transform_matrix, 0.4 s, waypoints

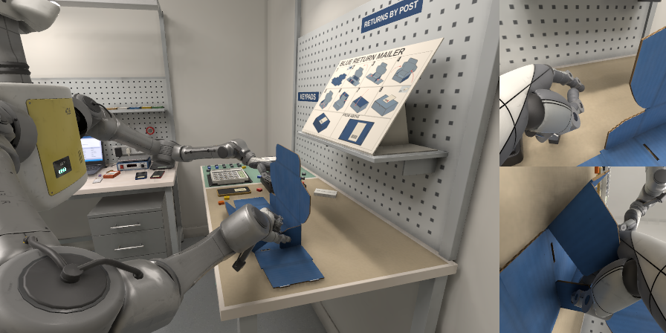R 677 -133 39, 80 16 -59, -15 99 7, 0, tips 17 43 133, 18 56 136, 7 49 67, -11 47 60. L 733 180 64, 4 -61 -79, -98 12 -14, 0, tips 27 -86 101, 31 -119 131, 5 -43 74, -11 -41 63. Base. Camera 453 -728 425, 20 94 -28, 98 -21 -2
right matrix: -0.588 -0.148 0.795 0.677 -0.034 0.987 0.159 -0.133 -0.808 0.066 -0.585 0.039; gripper: 0.000; thumb: 0.017 0.043 0.133; index: 0.018 0.056 0.136; middle: 0.007 0.049 0.067; ring: -0.011 0.047 0.060
left matrix: -0.179 -0.983 0.039 0.733 -0.782 0.118 -0.613 0.180 0.598 -0.140 -0.789 0.064; gripper: 0.000; thumb: 0.027 -0.086 0.101; index: 0.031 -0.119 0.131; middle: 0.005 -0.043 0.074; ring: -0.011 -0.041 0.063
base: 0.000 0.000 0.000

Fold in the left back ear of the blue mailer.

right matrix: -0.599 -0.142 0.788 0.676 -0.034 0.988 0.152 -0.135 -0.800 0.064 -0.596 0.027; thumb: 0.020 0.070 0.120; index: 0.024 0.025 0.119; middle: 0.007 0.049 0.068; ring: -0.011 0.046 0.061
left matrix: -0.467 -0.882 0.064 0.737 -0.744 0.352 -0.568 0.193 0.478 -0.313 -0.820 0.052; thumb: 0.028 -0.085 0.102; index: 0.031 -0.118 0.131; middle: 0.006 -0.043 0.070; ring: -0.011 -0.041 0.064
